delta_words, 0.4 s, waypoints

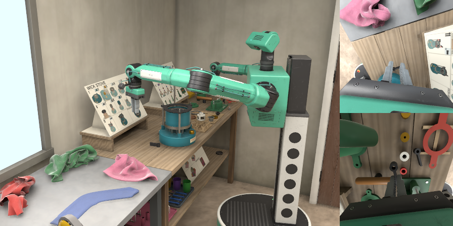R 357 702 2798, 0 100 0, 97 0 -26, 5. L -178 542 1775, -1 100 -1, -62 0 78, 18. Base. Camera 1570, 0 30 95, 100 0 0

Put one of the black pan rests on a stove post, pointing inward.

R left 57 up 42 near 127 ccw 13 close 5 L right 0 tipaway 0 B500500500
